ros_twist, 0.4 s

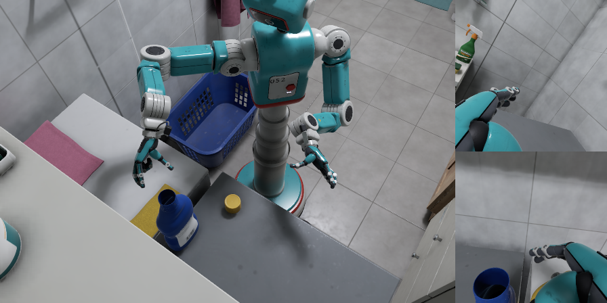R 395 -393 300, 64 29 -71, 42 -91 0, 63, tips 10 -8 81, 16 69 82, 4 70 83, -7 26 44, -14 26 40. L 430 -20 219, 78 -63 -3, -63 -78 0, 63, tips 10 24 69, 14 -89 70, 3 -88 71, -8 -88 68, -20 -82 55. Camera 843 -252 1085, -52 4 -85, 16 98 -6

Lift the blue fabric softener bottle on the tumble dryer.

right_twist: {linear: {x: 0.020, y: 0.007, z: -0.024}, angular: {x: 0.00, y: 0.00, z: 0.00}}
right_gripper: {position: 0.063}
right_thumb: {thumb_x: 0.000, thumb_y: 0.000, thumb_z: 0.000}
right_index: {index_x: 0.000, index_y: 0.000, index_z: 0.000}
right_middle: {middle_x: 0.000, middle_y: 0.000, middle_z: 0.000}
right_ring: {ring_x: 0.000, ring_y: 0.000, ring_z: 0.000}
right_little: {little_x: 0.000, little_y: 0.000, little_z: 0.000}
left_twist: {linear: {x: 0.000, y: 0.000, z: 0.000}, angular: {x: 0.00, y: 0.00, z: 0.00}}
left_gripper: {position: 0.063}
left_thumb: {thumb_x: 0.000, thumb_y: 0.000, thumb_z: 0.000}
left_index: {index_x: 0.000, index_y: 0.000, index_z: 0.000}
left_middle: {middle_x: 0.000, middle_y: 0.000, middle_z: 0.000}
left_ring: {ring_x: 0.000, ring_y: 0.000, ring_z: 0.000}
left_little: {little_x: 0.000, little_y: 0.000, little_z: 0.000}
